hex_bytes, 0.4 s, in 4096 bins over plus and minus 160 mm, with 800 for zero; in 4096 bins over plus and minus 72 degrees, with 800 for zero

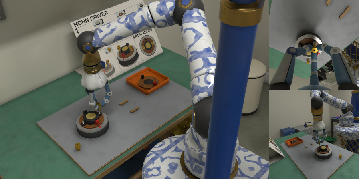R -173 728 921, 0 100 0, 73 0 -68, 13, tips 0 -14 146, 13 8 146, -12 7 146. Base. Camera 834, -3 59 81, 100 5 0

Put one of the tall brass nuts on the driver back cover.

7FF7F7831800800800FF2800800800800800800800800800800800800
